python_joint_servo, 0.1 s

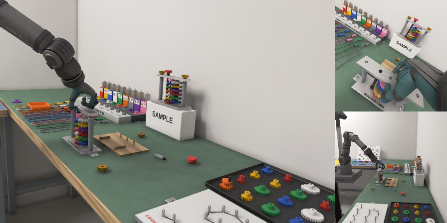R joints 14 13 -17 110 49 46 -55, 472 -110 119, -8 32 -95, 100 0 -8, 16, tips 14 20 90, 14 59 91, 6 37 54. Torso joints 521. Base. Camera 124 -975 333, 61 76 -22, 78 -62 7
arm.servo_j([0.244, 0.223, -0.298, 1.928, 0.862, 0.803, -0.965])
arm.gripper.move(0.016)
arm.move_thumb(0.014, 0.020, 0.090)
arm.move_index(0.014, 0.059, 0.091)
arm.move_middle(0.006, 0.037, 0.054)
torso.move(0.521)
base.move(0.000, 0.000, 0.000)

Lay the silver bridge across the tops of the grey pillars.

arm.servo_j([0.250, 0.236, -0.294, 1.934, 0.879, 0.792, -0.988])
arm.gripper.move(0.001)
arm.move_thumb(0.015, 0.030, 0.087)
arm.move_index(0.015, 0.049, 0.087)
arm.move_middle(0.005, 0.037, 0.054)
